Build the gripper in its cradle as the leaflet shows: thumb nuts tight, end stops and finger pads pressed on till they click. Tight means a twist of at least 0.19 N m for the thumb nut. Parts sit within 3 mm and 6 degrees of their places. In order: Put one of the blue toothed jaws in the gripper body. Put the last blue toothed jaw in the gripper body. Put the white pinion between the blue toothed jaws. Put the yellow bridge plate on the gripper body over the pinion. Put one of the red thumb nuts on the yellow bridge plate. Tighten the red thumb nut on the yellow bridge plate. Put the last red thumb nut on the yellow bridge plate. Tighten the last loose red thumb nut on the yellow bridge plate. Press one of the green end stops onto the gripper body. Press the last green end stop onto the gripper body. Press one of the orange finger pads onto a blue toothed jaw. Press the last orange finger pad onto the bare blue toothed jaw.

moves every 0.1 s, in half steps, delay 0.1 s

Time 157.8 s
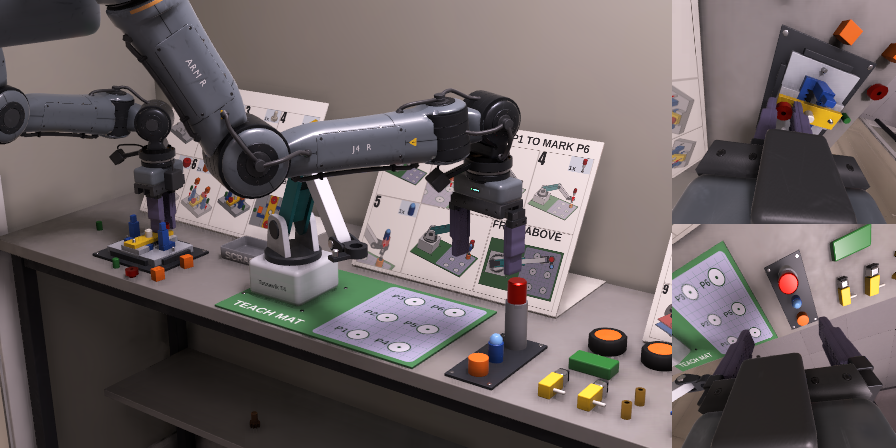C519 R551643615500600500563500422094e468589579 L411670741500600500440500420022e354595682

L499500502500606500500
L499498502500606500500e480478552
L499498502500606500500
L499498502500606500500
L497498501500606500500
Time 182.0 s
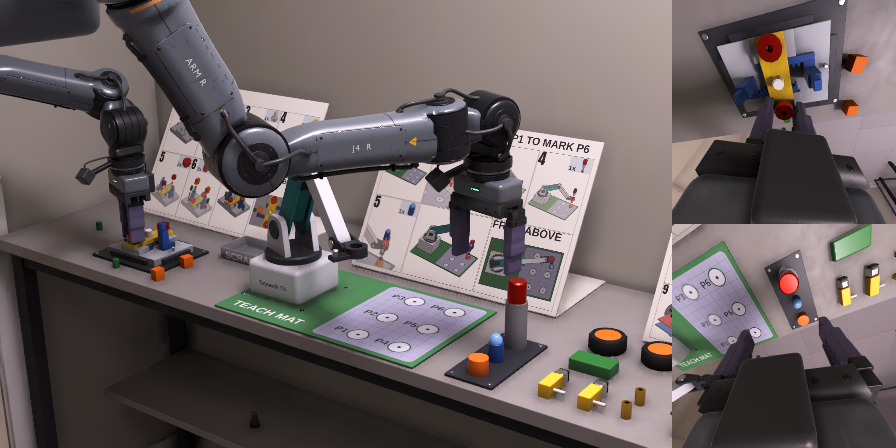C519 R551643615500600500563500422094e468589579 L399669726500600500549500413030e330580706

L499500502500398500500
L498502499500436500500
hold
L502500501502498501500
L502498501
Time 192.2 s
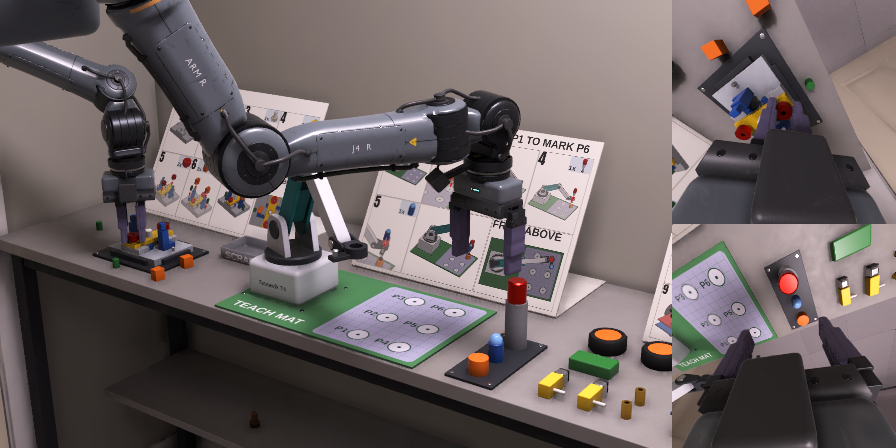C519 R551643615500600500563500422094e468589579 L399670726500600500400500499022e333566722

L502500501500612500500
L502500501500610500500
L502500501500610500500
L502500501500610500500
L502500501500612500500
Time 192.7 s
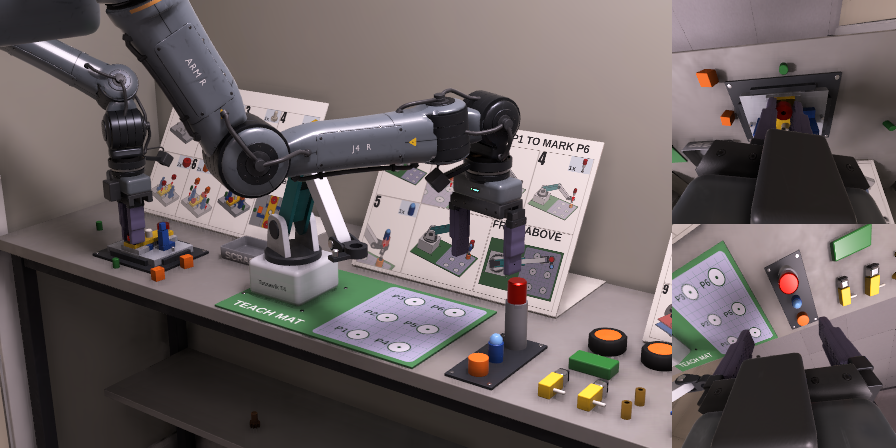C519 R551643615500600500563500422094e468589579 L399670726500600500450500587022e336561727

L502500501500612500500
L502500501498610499500
L502500501498610499500
L502500501500610500500
L502500501500604500500
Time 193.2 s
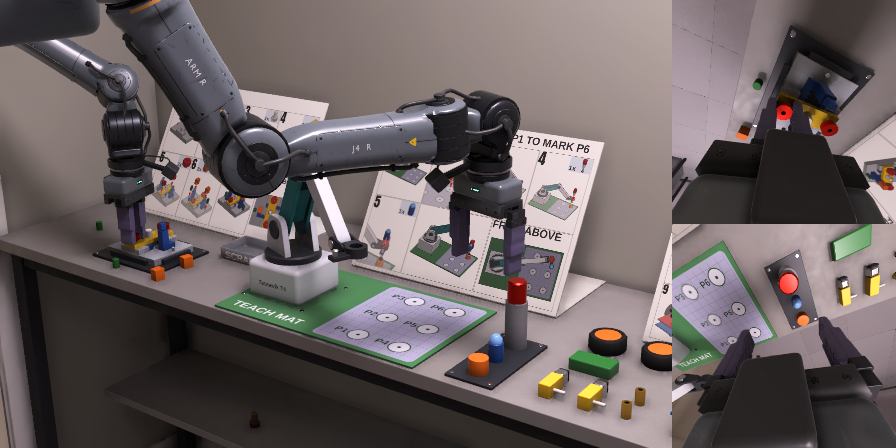C519 R551643615500600500563500422094e468589579 L399670726500600500551500586022e339557731

L500500500500564500500
L500500500500522500500
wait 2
L500500500500500500515
L500500500500500500508
hold
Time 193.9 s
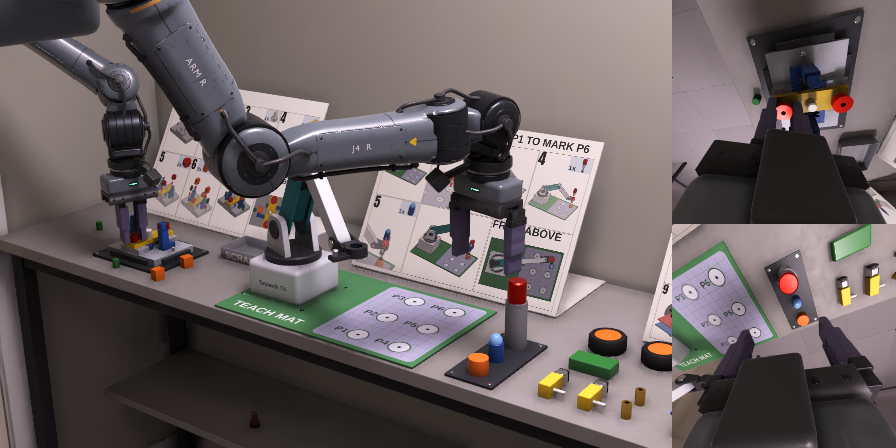C519 R551643615500600500563500422094e468589579 L399670726500600500586500551022e340555732

hold
hold
hold
L500500500500492500500
L500500500500452500500
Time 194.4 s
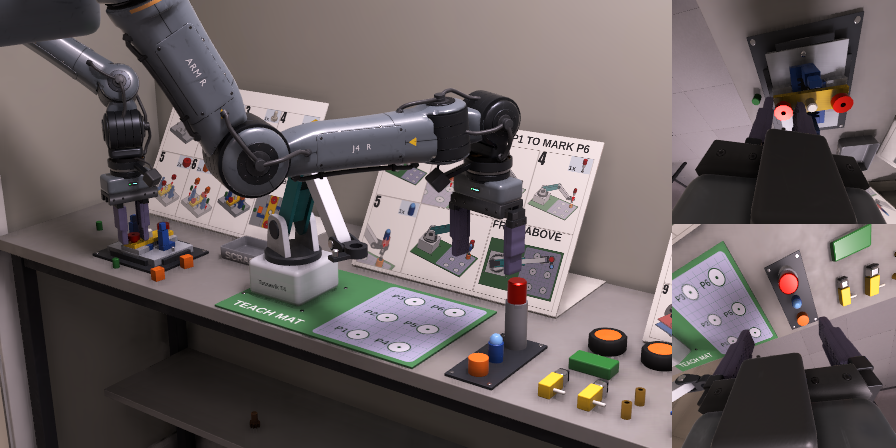C519 R551643615500600500563500422094e468589579 L399670726500600500586500552030e340555732

L500500500500410500500
L500500500500392500500
L500500500500388500500
L502500501500388500500
L503500499500388500500
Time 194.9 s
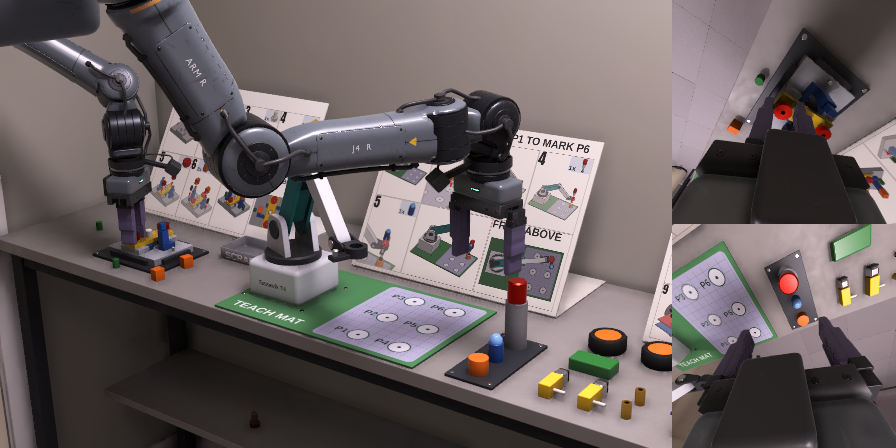C519 R551643615500600500563500422094e468589579 L399670726500600500525500597030e338558730

L500500500500388500500
L499500502500388500500
L500500500500388500500
L500500500502388501500
L500500500502388501500
